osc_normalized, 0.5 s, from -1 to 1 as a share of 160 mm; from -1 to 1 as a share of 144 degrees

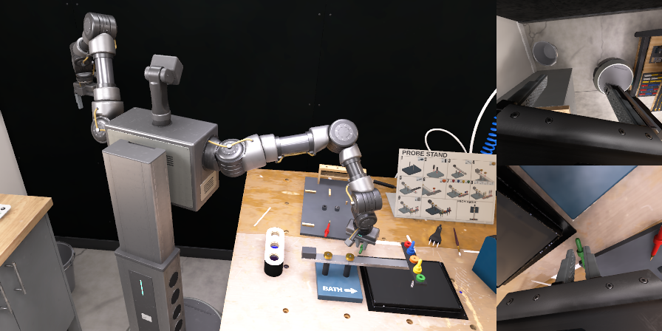R 243 -727 46, 34 -6 -94, 17 99 0, 17. L 309 576 344, 0 0 -100, 0 -100 0, 110. Base. Camera -1000 -755 1083, 79 32 -51, 39 -92 2

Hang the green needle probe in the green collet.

[0.037, -0.008, -0.096, 0.003, -0.001, -0.004, 0.70, 0.000, 0.000, 0.000, 0.000, 0.000, 0.000, -1.00, 0.000, 0.000, 0.000]
